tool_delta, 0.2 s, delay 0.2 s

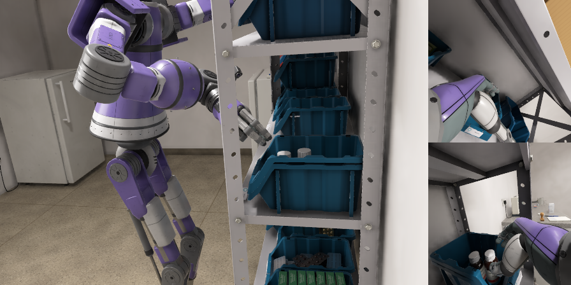R 88 265 822, 67 68 -29, -15 -26 -95, 43, tips 15 18 124, 24 75 126, 6 75 125, -10 40 66. L 104 -134 1113, -8 13 -99, -100 -5 7, 96, tips 15 12 123, 21 -106 124, 4 -106 125, -13 -107 122. Camera 408, -3 31 95, 100 9 0

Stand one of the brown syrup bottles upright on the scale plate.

R499506515500500500500t500500500i500500500m500500500r500500501 L500500500
